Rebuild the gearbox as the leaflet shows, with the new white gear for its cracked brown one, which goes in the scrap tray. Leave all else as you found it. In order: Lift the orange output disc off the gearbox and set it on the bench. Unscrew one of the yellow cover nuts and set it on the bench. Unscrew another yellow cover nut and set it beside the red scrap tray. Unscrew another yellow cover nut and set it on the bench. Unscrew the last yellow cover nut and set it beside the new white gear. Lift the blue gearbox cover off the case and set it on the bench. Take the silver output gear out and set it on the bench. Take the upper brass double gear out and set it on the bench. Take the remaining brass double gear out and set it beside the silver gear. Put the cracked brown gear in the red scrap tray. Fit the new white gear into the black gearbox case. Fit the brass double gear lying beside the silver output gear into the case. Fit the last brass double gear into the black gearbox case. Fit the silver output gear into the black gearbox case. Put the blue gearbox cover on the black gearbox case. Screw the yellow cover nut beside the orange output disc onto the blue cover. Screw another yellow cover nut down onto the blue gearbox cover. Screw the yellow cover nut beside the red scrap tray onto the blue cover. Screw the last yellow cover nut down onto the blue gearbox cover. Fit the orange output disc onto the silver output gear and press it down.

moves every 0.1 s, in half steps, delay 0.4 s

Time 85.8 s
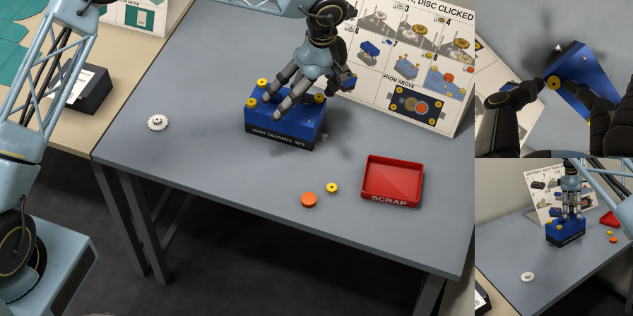C553 R529792510500600500408500461032t500472676i530625657m500527678r470625657e426677483

Rt500508498
Rt500510498
Rt500511497
Rm500493498
Rt500511496
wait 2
R497500497498464500500
R497500497498426500500
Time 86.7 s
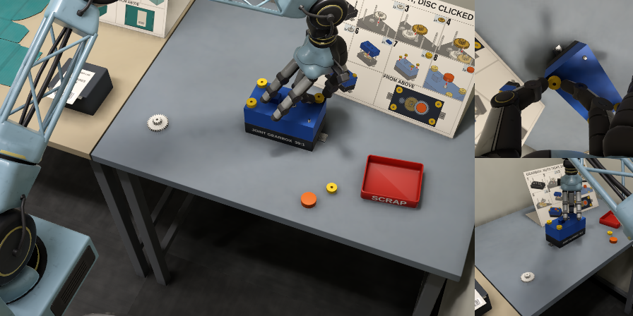C553 R529792510500600501408500460020t500479676i530626656m500522677r470626655e426677483

R499500498500408500500
R499500498500406502500
R499500496500408502500
R499500496500408500500
R499500496500406500500
